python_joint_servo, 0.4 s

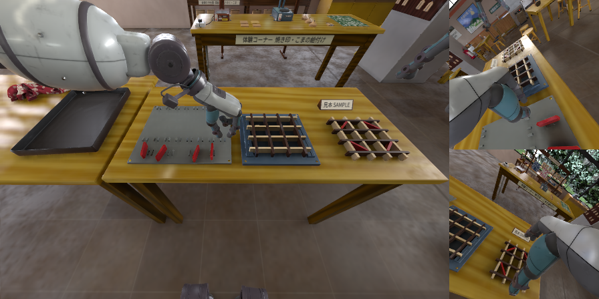R joints 125 90 -64 125 -97 80 -145, 593 -447 241, 0 0 -100, 100 0 0, 119, tips 21 -14 152, 30 130 154, 6 130 155. L joints 142 47 -109 123 103 -42 -13, 596 19 66, 2 0 -100, -14 99 0, 2, tips 21 -42 154, 24 -75 155, 9 -54 92. Torso joints 288. Base. Head 3 52. Camera 250 4 422, 61 3 -79, 4 -100 0
right.servo_j([2.178, 1.575, -1.119, 2.179, -1.690, 1.392, -2.526])
right.gripper.move(0.119)
right.move_thumb(0.021, -0.014, 0.152)
right.move_index(0.030, 0.130, 0.154)
right.move_middle(0.006, 0.130, 0.155)
left.servo_j([2.475, 0.827, -1.897, 2.140, 1.790, -0.731, -0.228])
left.gripper.move(0.002)
left.move_thumb(0.021, -0.042, 0.154)
left.move_index(0.024, -0.075, 0.155)
left.move_middle(0.009, -0.054, 0.092)
torso.move(0.288)
base.move(0.000, 0.000, 0.000)
head.move(0.045, 0.909)

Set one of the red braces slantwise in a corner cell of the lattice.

right.servo_j([2.176, 1.575, -1.121, 2.178, -1.692, 1.390, -2.527])
left.servo_j([2.482, 0.945, -1.932, 2.242, 1.728, -0.728, -0.190])
left.move_thumb(0.021, -0.041, 0.153)
